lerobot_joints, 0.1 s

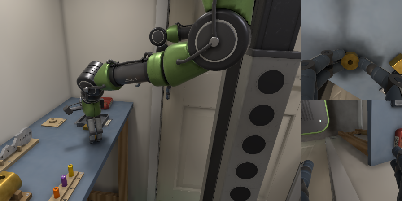R joints 0 -42 123 0 -101 0, 201 -222 112, 35 0 -94, 94 0 35, 126, tips 0 -75 146, 12 74 147, -12 74 147. L joints -22 -11 86 30 -44 131, 384 54 17, 0 0 -100, 58 -82 0, 21, tips 0 19 145, 12 -20 146, -12 -19 146. Torso joints 818. Base. Camera 139 626 385, 8 -93 -36, -99 -10 4
{"right_j1.pos": 0.2, "right_j2.pos": -41.9, "right_j3.pos": 123.1, "right_j4.pos": -0.2, "right_j5.pos": -101.0, "right_j6.pos": -0.5, "right_grip.pos": 100, "right_thumb_x.pos": 0.0, "right_thumb_y.pos": -74.9, "right_thumb_z.pos": 145.6, "right_index_x.pos": 11.5, "right_index_y.pos": 73.7, "right_index_z.pos": 146.7, "right_middle_x.pos": -11.5, "right_middle_y.pos": 73.7, "right_middle_z.pos": 146.7, "left_j1.pos": -22.3, "left_j2.pos": -11.4, "left_j3.pos": 86.4, "left_j4.pos": 30.1, "left_j5.pos": -43.8, "left_j6.pos": 131.4, "left_grip.pos": 17, "left_thumb_x.pos": 0.0, "left_thumb_y.pos": 18.8, "left_thumb_z.pos": 144.7, "left_index_x.pos": 11.5, "left_index_y.pos": -19.6, "left_index_z.pos": 146.0, "left_middle_x.pos": -11.5, "left_middle_y.pos": -19.2, "left_middle_z.pos": 146.0, "t1.pos": 817.8, "forward.pos": 0.0, "left.pos": 0.0, "turn_left.pos": 0.0}

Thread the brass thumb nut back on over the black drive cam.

{"right_j1.pos": 0.2, "right_j2.pos": -41.9, "right_j3.pos": 123.1, "right_j4.pos": -0.2, "right_j5.pos": -100.9, "right_j6.pos": -0.5, "right_grip.pos": 100, "right_thumb_x.pos": 0.0, "right_thumb_y.pos": -74.8, "right_thumb_z.pos": 145.6, "right_index_x.pos": 11.5, "right_index_y.pos": 73.6, "right_index_z.pos": 146.7, "right_middle_x.pos": -11.5, "right_middle_y.pos": 73.6, "right_middle_z.pos": 146.7, "left_j1.pos": -22.3, "left_j2.pos": -11.7, "left_j3.pos": 88.0, "left_j4.pos": 29.5, "left_j5.pos": -44.9, "left_j6.pos": 132.2, "left_grip.pos": 4, "left_thumb_x.pos": 0.0, "left_thumb_y.pos": 4.1, "left_thumb_z.pos": 138.6, "left_index_x.pos": 11.5, "left_index_y.pos": -7.4, "left_index_z.pos": 141.5, "left_middle_x.pos": -11.5, "left_middle_y.pos": -7.3, "left_middle_z.pos": 141.7, "t1.pos": 817.9, "forward.pos": 0.0, "left.pos": 0.0, "turn_left.pos": 0.0}
